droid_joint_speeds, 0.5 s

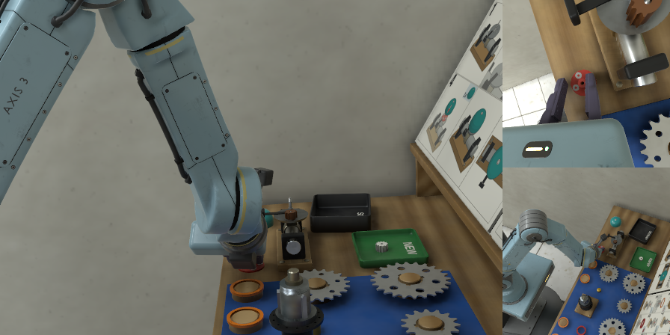R joints -33 32 -2 131 102 41 14, 407 333 17, 12 69 -72, 98 -18 0, 29. Torso joints 437. Camera 440 -597 440, -3 96 -29, 100 0 -8

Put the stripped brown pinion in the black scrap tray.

[-0.04, -0.24, -0.06, -0.36, -0.98, -0.12, 1.17, 0.60, 0.000]
